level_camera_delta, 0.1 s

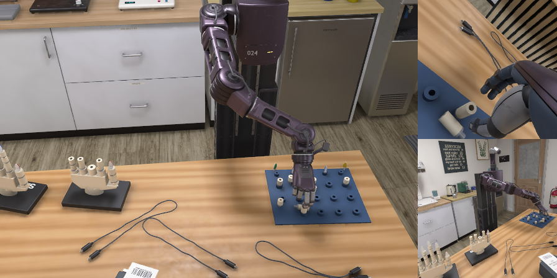R 292 938 857, 0 100 0, 3 0 -100, 36, tips 13 15 104, 20 63 105, 5 64 105, -8 33 56, -18 33 50. Base. Camera 1877, 0 63 77, 100 0 0

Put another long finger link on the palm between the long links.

R505508500500500500501t500500500i500500500m500501500r500500500l500501500 B500500500
